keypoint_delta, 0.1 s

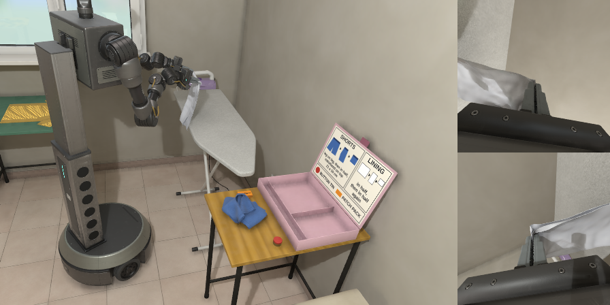R -126 701 1905, 68 29 67, -28 95 -14, 3. L -172 679 2001, 93 30 22, 28 -95 14, 2. Base. Camera 1049, 5 53 85, 100 -9 0

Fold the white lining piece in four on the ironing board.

R503500492502496500500505499 L503502491499504500501495501 B500500500
